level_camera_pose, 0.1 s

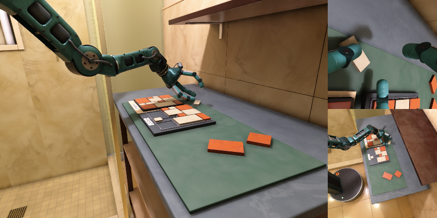R 123 204 827, 80 56 -19, 8 -42 -90, 61, tips 0 -39 153, 33 19 153, -34 20 152. Base. Camera 271, -1 31 95, 100 5 0
R531551457580556481508458410061t500500500i500500500m500500500 B500500500

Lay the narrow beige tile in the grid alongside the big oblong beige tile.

R534553460579556474500459409062
